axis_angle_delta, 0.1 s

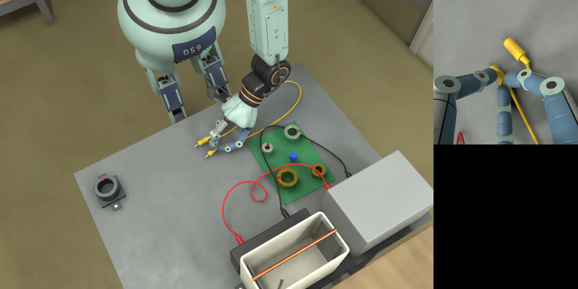R 392 -112 14, 12 -69 -71, -13 70 -70, 10, tips 0 -21 147, 9 2 143, -9 3 143. Base. Camera 901 -347 1028, -44 20 -87, 49 87 -5

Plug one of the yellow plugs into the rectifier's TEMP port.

position: 0.0 0.0 0.0; gripper: 0.0; thumb: 0.0 0.0 0.0; index: -0.8 0.0 -0.4; middle: 0.8 -0.2 -0.5
base: 0.0 0.0 0.0
